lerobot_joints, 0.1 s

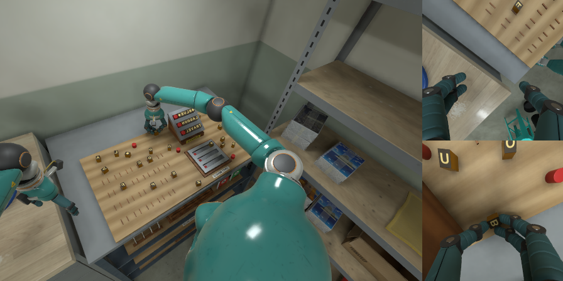R joints 95 44 -82 43 -83 82 152, 643 -272 896, 0 -1 -100, 68 73 0, 11, tips 0 -14 145, 12 19 147, -12 10 145. L joints 106 64 -79 88 -77 91 -113, 526 220 1032, 0 0 -100, -94 -33 0, 93, tips 0 56 145, 12 -54 147, -12 -54 147. Torso joints 464. Base. Camera 82 196 1657, 30 -59 -75, -80 -58 14
{"right_j1.pos": 94.5, "right_j2.pos": 43.6, "right_j3.pos": -81.9, "right_j4.pos": 43.5, "right_j5.pos": -82.8, "right_j6.pos": 82.1, "right_j7.pos": 152.2, "right_grip.pos": 9, "right_thumb_x.pos": 0.0, "right_thumb_y.pos": -14.0, "right_thumb_z.pos": 144.5, "right_index_x.pos": 11.5, "right_index_y.pos": 18.6, "right_index_z.pos": 147.0, "right_middle_x.pos": -11.5, "right_middle_y.pos": 9.7, "right_middle_z.pos": 144.8, "left_j1.pos": 105.8, "left_j2.pos": 63.8, "left_j3.pos": -79.3, "left_j4.pos": 88.2, "left_j5.pos": -76.5, "left_j6.pos": 90.8, "left_j7.pos": -113.4, "left_grip.pos": 73, "left_thumb_x.pos": 0.0, "left_thumb_y.pos": 55.7, "left_thumb_z.pos": 145.4, "left_index_x.pos": 11.5, "left_index_y.pos": -54.0, "left_index_z.pos": 146.8, "left_middle_x.pos": -11.5, "left_middle_y.pos": -54.0, "left_middle_z.pos": 146.8, "t1.pos": 463.8, "forward.pos": 0.0, "left.pos": 0.0, "turn_left.pos": 0.0}

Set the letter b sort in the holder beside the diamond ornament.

{"right_j1.pos": 96.0, "right_j2.pos": 46.4, "right_j3.pos": -81.6, "right_j4.pos": 48.5, "right_j5.pos": -82.5, "right_j6.pos": 83.7, "right_j7.pos": 154.6, "right_grip.pos": 0, "right_thumb_x.pos": 0.0, "right_thumb_y.pos": -7.8, "right_thumb_z.pos": 142.3, "right_index_x.pos": 11.5, "right_index_y.pos": 8.6, "right_index_z.pos": 143.9, "right_middle_x.pos": -11.5, "right_middle_y.pos": 9.3, "right_middle_z.pos": 144.7, "left_j1.pos": 105.8, "left_j2.pos": 63.8, "left_j3.pos": -79.3, "left_j4.pos": 88.3, "left_j5.pos": -76.5, "left_j6.pos": 90.8, "left_j7.pos": -113.3, "left_grip.pos": 74, "left_thumb_x.pos": 0.0, "left_thumb_y.pos": 55.9, "left_thumb_z.pos": 145.1, "left_index_x.pos": 11.5, "left_index_y.pos": -55.2, "left_index_z.pos": 146.7, "left_middle_x.pos": -11.5, "left_middle_y.pos": -55.2, "left_middle_z.pos": 146.7, "t1.pos": 464.0, "forward.pos": 0.0, "left.pos": -0.2, "turn_left.pos": 0.0}
